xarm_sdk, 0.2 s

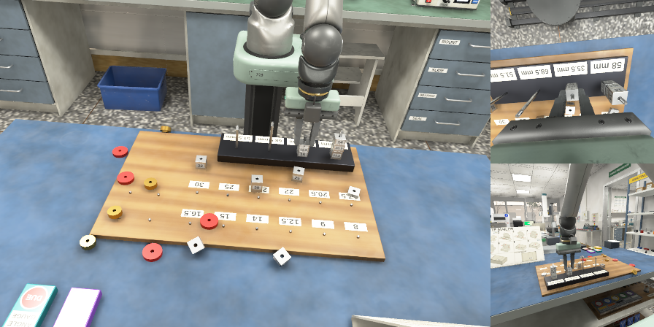R 500 90 77, 0 0 -100, 0 100 0, 23. Base. Camera 1186 -27 579, -76 -2 -65, -6 100 5
arm.set_servo_cartesian([499.5, 90.3, 77.4, 179.7, 0.0, 179.9])
arm.set_gripper_position(178)
base.move(0.0, 0.0, 0.0)

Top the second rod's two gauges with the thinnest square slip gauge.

arm.set_servo_cartesian([499.5, 90.4, 77.5, 179.7, 0.0, 179.9])
arm.set_gripper_position(294)
base.move(0.0, 0.1, 0.0)
